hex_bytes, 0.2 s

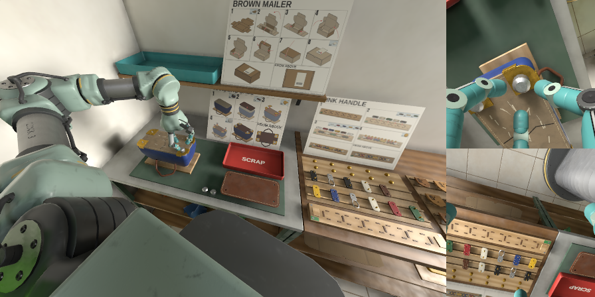R 455 294 8, 0 100 0, -86 0 50, 142, tips 0 -82 147, 71 41 147, -71 41 147. L -175 423 434, 0 100 0, -20 0 -98, 36, tips 0 26 146, 22 -13 146, -23 -12 146. Base. Camera 1411, 0 72 69, 100 0 0

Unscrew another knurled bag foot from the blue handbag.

8008008008008008000008008008008008008008008008007F97FF8D5800800800CC58007E880C7F480A81180C803811800800800
